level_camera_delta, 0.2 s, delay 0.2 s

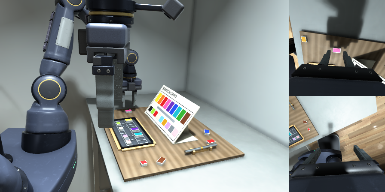R -47 118 318, 0 100 0, 1 0 -100, 110. L -63 350 941, 0 100 0, 92 0 39, 41. Base. Camera 406, 1 31 95, 100 -4 0

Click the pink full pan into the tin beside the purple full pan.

R500500500 L500507500500500500500 B500500500
